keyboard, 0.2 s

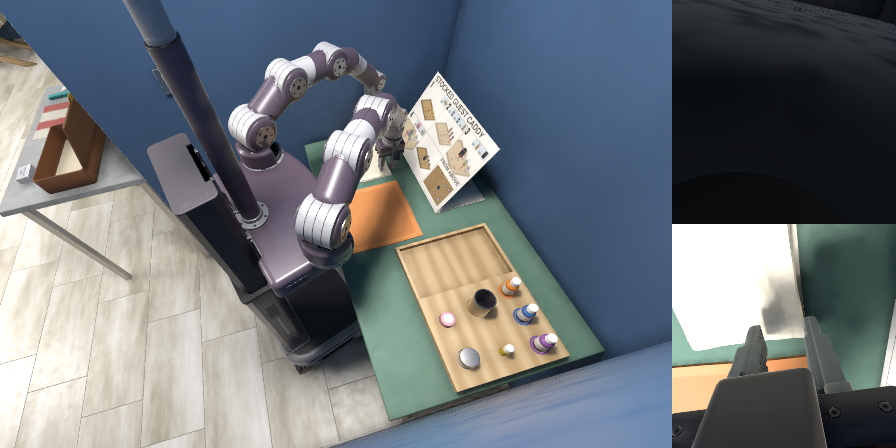R 126 930 863, -8 100 -1, 96 8 27, 36. L 69 930 1073, -9 100 -2, 96 9 26, 36. Base. Camera 973, -6 84 54, 100 7 0

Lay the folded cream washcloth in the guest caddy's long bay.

R> d2 f17 w2 L> d3 f17 w1
